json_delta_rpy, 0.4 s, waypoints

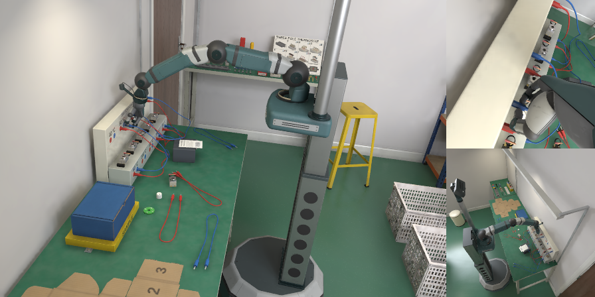R 771 119 986, 28 60 -75, -9 -76 -64, 7, tips 17 31 106, 18 62 107, 6 45 63. Base. Camera 48 1718 1824, 15 -87 -47, -97 -21 8

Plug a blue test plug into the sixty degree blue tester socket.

{"arm": {"position": {"x": -17.7, "y": -2.0, "z": -2.2}, "rotation": {"roll": -1.4, "pitch": -4.8, "yaw": 7.1}, "grip": 0.08, "thumb": {"thumb_x": 0.4, "thumb_y": -0.4, "thumb_z": 0.8}, "index": {"index_x": -0.5, "index_y": 1.2, "index_z": 0.0}, "middle": {"middle_x": 0.0, "middle_y": -1.2, "middle_z": 10.6}}, "base": {"forward": 0.1, "left": 0.0, "turn_left": 0.0}}
